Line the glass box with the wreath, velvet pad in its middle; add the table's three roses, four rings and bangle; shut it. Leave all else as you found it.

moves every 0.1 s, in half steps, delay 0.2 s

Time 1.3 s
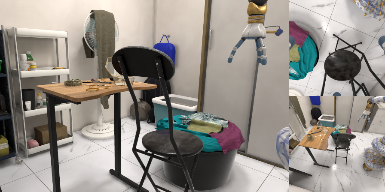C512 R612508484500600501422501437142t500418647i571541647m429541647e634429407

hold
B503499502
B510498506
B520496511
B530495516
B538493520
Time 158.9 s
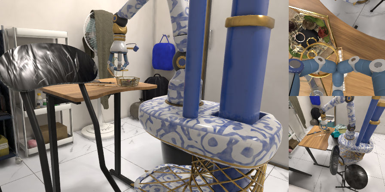C512 R467526527496600493438492422001t500491632i508505632m495505631e526428483

R528502521500424508500
R529508523502424508500
R524518519502428510500
R520528516500436508500
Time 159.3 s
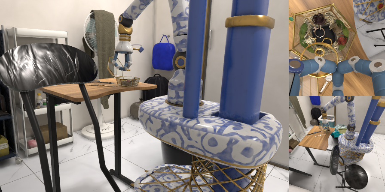C512 R473526531495599491489491401001t500491632i508505632m495505631e527428484

R512520510500460504500i491491490m502490495
R504508504
hold
hold
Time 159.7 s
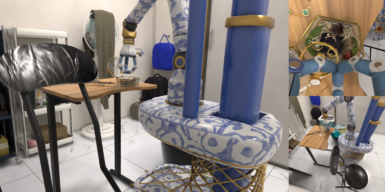C512 R476530534494599489520491402001t500491632i508505632m495505631e527428487

R498518496t501510492m501490496
R498534492
R498538492
R498530496500500502500t500508494i493493493m502495497
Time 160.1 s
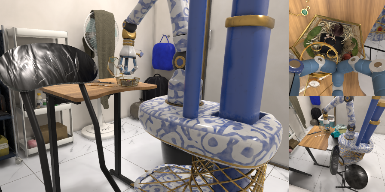C512 R476534533494599489519491402001t500490632i508505632m495505631e525429487

R498518498t500503498i498497498m500497499
R500506500t500499500i501500500m499500500
Rt500498500i501501500m499501500
Rt500498500i502501500m498501500
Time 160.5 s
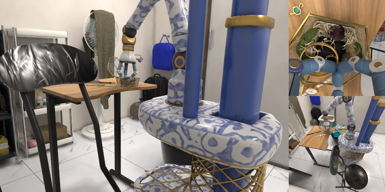C512 R475538532494599489520491402002t500490632i508505632m494505631e524429489

Rt500497500i502502500m498502500
Rt500497500i504502500m495502500
Rt500497500m495502501
hold
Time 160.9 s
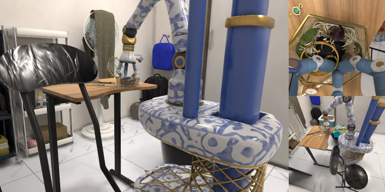C512 R475538532494599489520491402008t500487632i510506632m492507631e524429489

hold
hold
Rm499500500
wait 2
R500476500t500495500i505503500m495503500
R500452500502502498500t500492500i507504500m493504500
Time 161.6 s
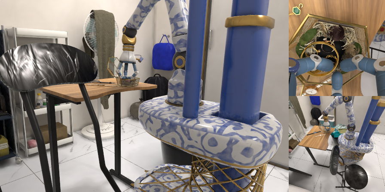C512 R475538532494599489520491402014t500485632i513507632m487508632e524429489

R498428500502506498500
R494416504502508496500
R482408514504512492500
R467414529506514490500
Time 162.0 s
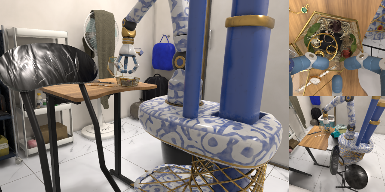C512 R475524533494599491516492402029t500477632i519511632m481511632e529428484

R449432543506516492500
R439454553506516492500
R439472555504512492500e433524535
R443482551504510494500
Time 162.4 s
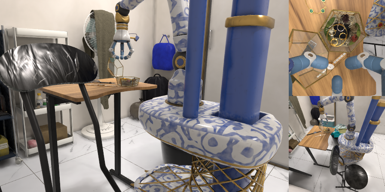C512 R466510540500600496505496400030t500477632i520511632m481512632e523429488

R451486543504508498500
R461490535504506498500
R478494520
hold
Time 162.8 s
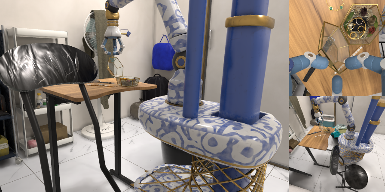C512 R456506549503600498498498400030t500477632i520511632m481512632e511435494

hold
hold
R498500500
R496498502 B499500500
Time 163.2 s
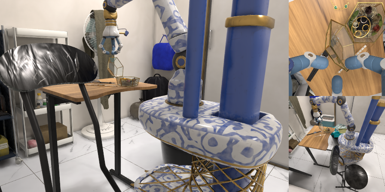C512 R455506550503600498498498400030t500477632i520511632m481512632e511435495

R494498506 B496500500
R490500510 B493500500
R486500512 B490500500
R482500514 B489500500
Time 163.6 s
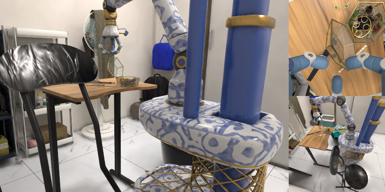C512 R454506551503600498498498400030t500477632i520511632m481512632e510436495

R482498518 B487500500
R480500520 B486500500
R478500520 B484500500
R476500521 B484500500
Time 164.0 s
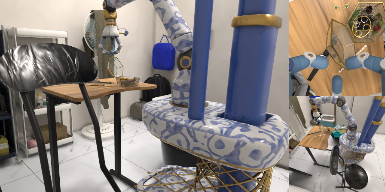C512 R454506551503600498498498400030t500477632i520511632m481512632e510439495

R476500521 B485500500
R478500520 B486500500
R480500518 B487500500
R484500514 B489500500
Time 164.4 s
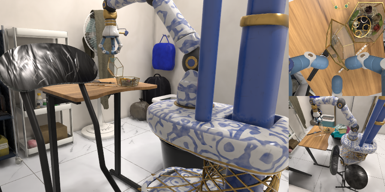C512 R454506551503600498498498400030t500477632i520511632m481512632e510444495

R488500512 B491500500
R492500510 B493500500
R496500506
hold
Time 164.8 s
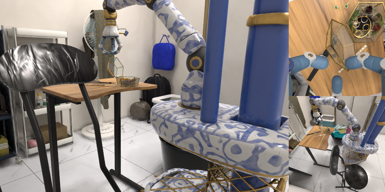C512 R455506551503600498498499400030t500477632i520511632m481512632e511447495

R498500500
hold
hold
hold
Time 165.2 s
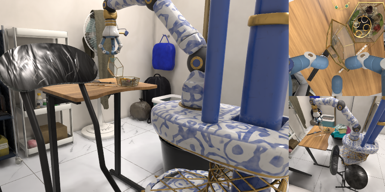C512 R454506551503600498498498400030t500477632i520511632m481512632e511447495

R506518502500504500500
R510536504500506500500
R508542504
R506534502
R508516496502500506500
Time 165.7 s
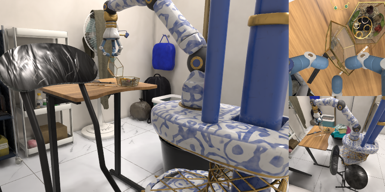C512 R456511551503600498496498400030t500477632i520511632m481512632e511446495

R516498490506500510500
R524486483510500514500
R528486481510500516500t500498500i502501500m498501500
R532486479512500518500
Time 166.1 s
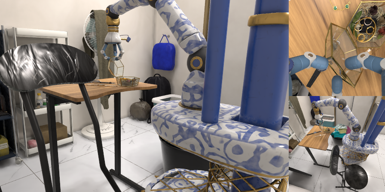C512 R458513550498600501496501400030t500477632i520511632m481512632e517441490

R534488479512500520500t500497500i502501500m497501500
R536492477512500520500t500496501i503502500m497502500
R537498475514500522500m498501500
R537504475514500522500t500495501i504502500m496502500
